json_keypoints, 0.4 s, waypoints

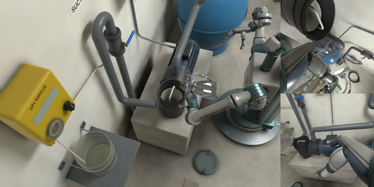R 272 -86 781, 22 69 -68, 97 -26 5, 93, tips 15 -10 122, 21 103 119, 4 105 123, -13 105 119, -28 101 98. L 475 260 774, -2 -88 48, -36 45 82, 93, tips 14 7 123, 21 -103 119, 3 -101 123, -13 -105 118, -29 -106 96. Camera 412 1046 1975, 24 -47 -85, -95 -28 -12
{"right": {"points": [245.7, -169.6, 863.4, 217.8, -71.9, 778.1, 327.0, -100.8, 784.3], "thumb": [14.8, -9.7, 122.0], "index": [21.3, 103.4, 119.1], "middle": [3.9, 105.1, 122.9], "ring": [-12.6, 105.4, 119.5], "little": [-28.4, 101.5, 98.4]}, "left": {"points": [476.8, 365.4, 717.2, 454.3, 285.4, 820.6, 495.1, 234.5, 728.2], "thumb": [14.4, 6.8, 122.7], "index": [20.8, -103.2, 119.1], "middle": [3.3, -100.6, 122.8], "ring": [-13.5, -105.2, 118.2], "little": [-29.0, -105.6, 95.9]}}

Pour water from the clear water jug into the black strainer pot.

{"right": {"points": [244.9, -170.0, 863.7, 217.1, -72.2, 778.4, 326.2, -101.1, 784.7]}, "left": {"points": [470.4, 362.5, 718.7, 468.0, 281.3, 819.9, 490.2, 235.3, 735.0], "thumb": [28.0, -31.2, 121.5], "index": [20.8, -90.1, 122.5], "middle": [3.4, -87.5, 123.8], "ring": [-14.5, -97.2, 120.3], "little": [-31.1, -103.0, 97.9]}}
